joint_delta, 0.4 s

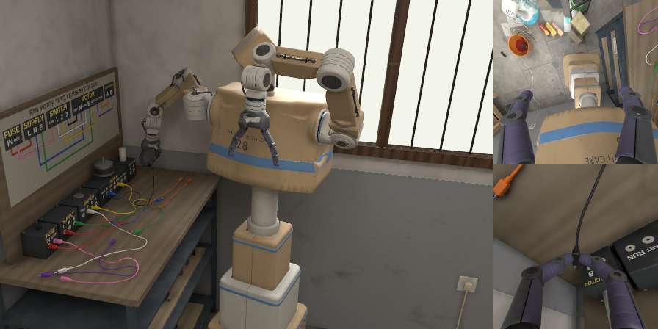R joints 79 145 -128 86 -37 -3 60, -214 -699 98, -12 -27 -96, 90 -44 1, 6, tips 0 -11 145, 0 11 146. L joints 141 5 -92 98 -84 51 -85, 271 69 453, 0 0 -100, 0 -100 0, 126, tips 0 75 146, 0 -74 147. Torso joints 632. Base. Camera 1480 624 981, -83 -40 -38, -44 90 3

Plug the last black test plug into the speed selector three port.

R505499494487503509492494t500516493i500477488 L503498510507500502514500 B522506500
